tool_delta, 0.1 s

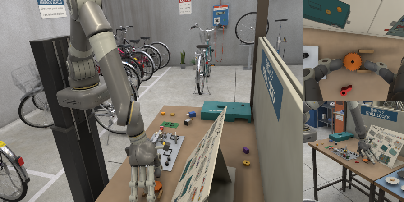R -45 571 622, 22 97 -10, -32 -3 -95, 50, tips 0 -38 160, 30 123 159, 0 36 162, -30 125 157. Base. Camera 599, -4 38 93, 99 10 0

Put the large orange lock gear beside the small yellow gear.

R499500503500500500499t500500499i500503497m500500500r500500500 B500500500
